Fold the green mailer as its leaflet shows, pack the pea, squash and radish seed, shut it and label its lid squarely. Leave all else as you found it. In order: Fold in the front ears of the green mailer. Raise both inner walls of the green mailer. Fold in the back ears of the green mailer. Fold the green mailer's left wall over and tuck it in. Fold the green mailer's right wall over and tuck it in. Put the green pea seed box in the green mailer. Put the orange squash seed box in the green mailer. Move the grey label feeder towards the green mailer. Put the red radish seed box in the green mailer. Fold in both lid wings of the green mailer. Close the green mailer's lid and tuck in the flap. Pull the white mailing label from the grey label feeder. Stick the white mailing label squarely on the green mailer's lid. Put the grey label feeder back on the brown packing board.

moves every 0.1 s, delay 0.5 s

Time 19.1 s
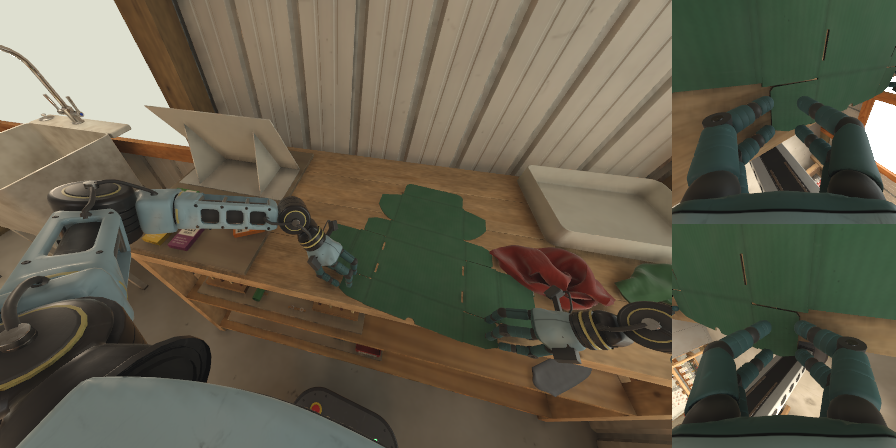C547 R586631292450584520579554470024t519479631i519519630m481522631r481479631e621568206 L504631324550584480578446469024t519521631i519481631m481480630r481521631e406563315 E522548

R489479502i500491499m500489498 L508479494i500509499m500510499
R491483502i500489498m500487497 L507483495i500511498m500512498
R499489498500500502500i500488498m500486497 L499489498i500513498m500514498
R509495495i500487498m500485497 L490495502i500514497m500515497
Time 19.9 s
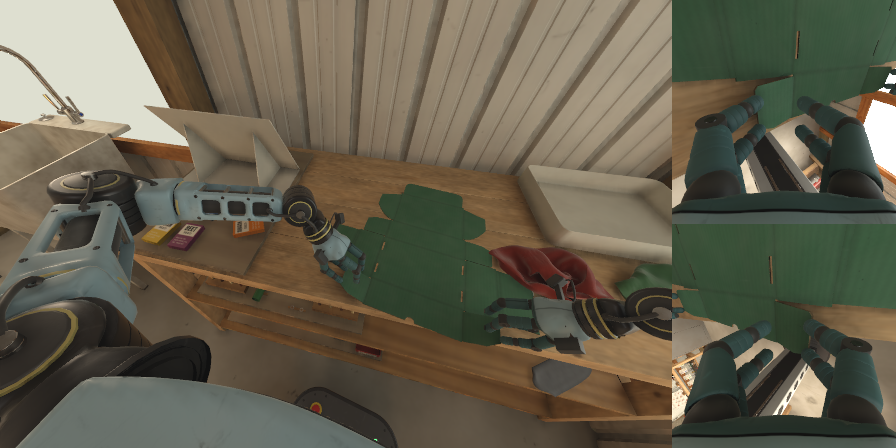C547 R583621293451585520579553469030t519479631i519526632m481526632r481479631e622566207 L507621323549585481579447469032t519521631i519473632m481473632r481521631e407559315 E522548

Ri500505501
Rm500504501 Li500497501
Ri500502500
hold
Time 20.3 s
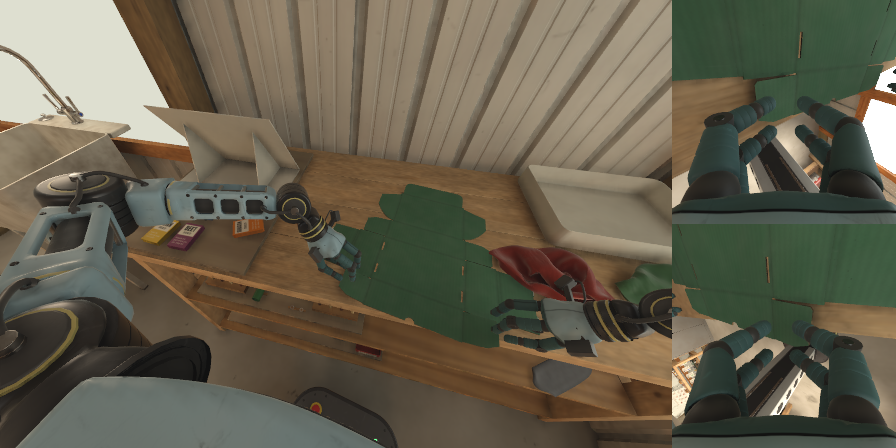C547 R587622291450584520578554469019t519479631i519515630m481513629r481479631e621564204 L502622324550584480578446469020t519521631i519485630m481485630r481521631e403559312 E522548

Rm500501500
Li500499500
R499501499 L499502500
R498512500 L500512500
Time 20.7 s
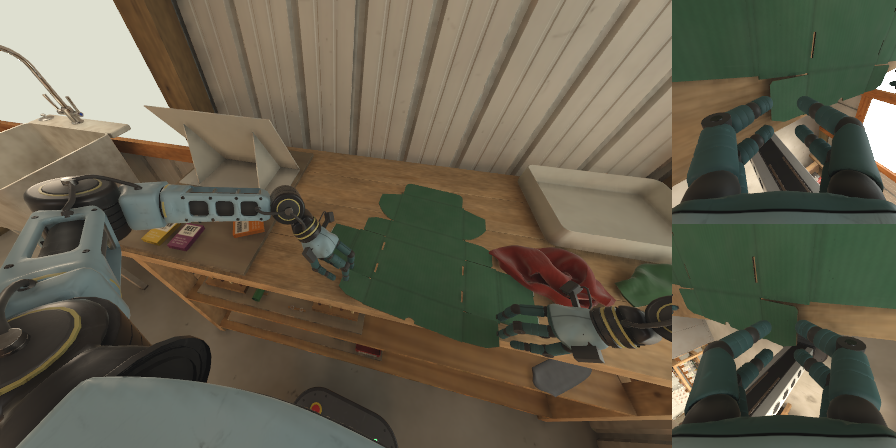C547 R589624290449584520578554469025t519479631i519520631m481520631r481479631e621564204 L500624325551584480578446469025t519521631i519480631m481480631r481521631e402560312 E522548

R496522501 L502522499
R493523503 L506522497
R490515504 L509515496
R489507503 L510507495
R489500503 L509500495
R490492502 L507492495
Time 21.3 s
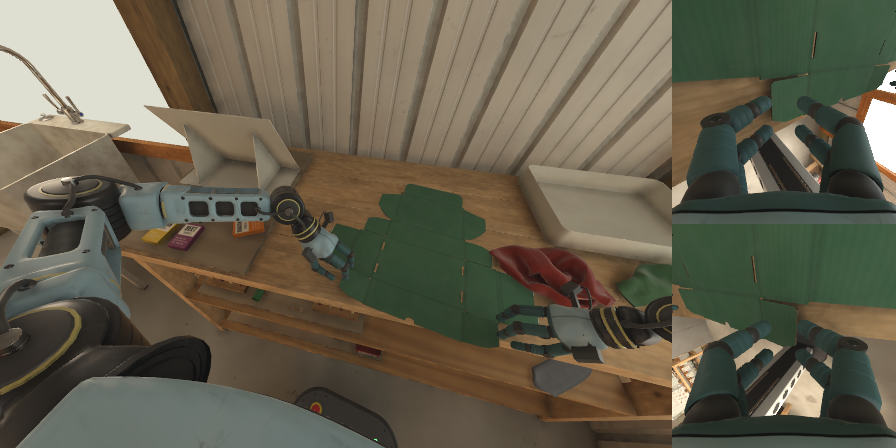C547 R589626290450584520578554469025t519479631i519521631m481521631r481479631e621565204 L500626325550584480578446469026t519521631i519479631m481480631r481521631e403561312 E522548

R489483503 L505484496
R478476504 L498477496m500501500
R467473505 L489474496
R459478504 L478478497i500501500
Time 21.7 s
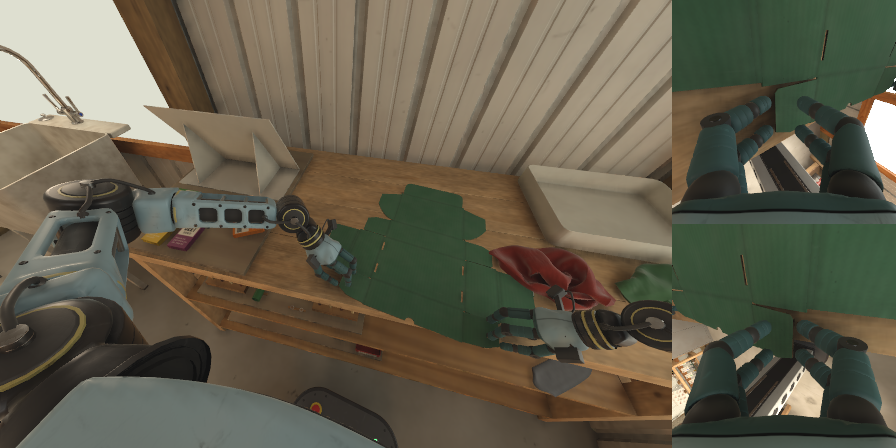C547 R587630291449584520578554469025t519479631i519521631m481521631r481479631e621568206 L503630324550584480578446469026t519521631i519479631m481479631r481521631e405562314 E522548

R457485504 L471485498m500501500
R458491503i500498500 L467492499
R459494503 L466495500
R460495503 L465496500
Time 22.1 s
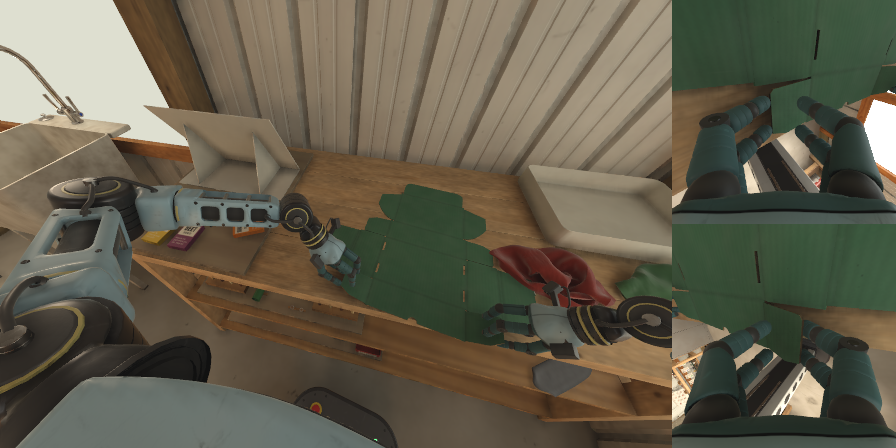C547 R582626292450584520578554469026t519479631i519522631m481522631r481479631e621568207 L504626323550584480578446469027t519521631i519478631m481478631r481521631e404561313 E522548

R461495503 L468495499
R464490504 L483490496500500500500
R467485506 L501485493
R469482509 L518482490
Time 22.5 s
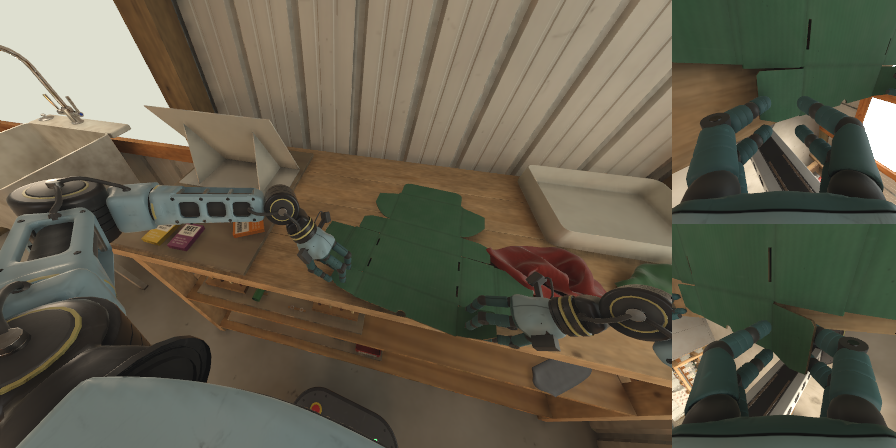C547 R570621294450584520578554469026t519479631i519521631m481521631r481479631e621571210 L496621323551584480578446469026t519521631i519479631m481479631r481521631e397558307 E522548

R469483511 L528484488
R467487513 L532488486e518499520
R466493513 L534493485e521499522
R467501512e489513530 L532501485
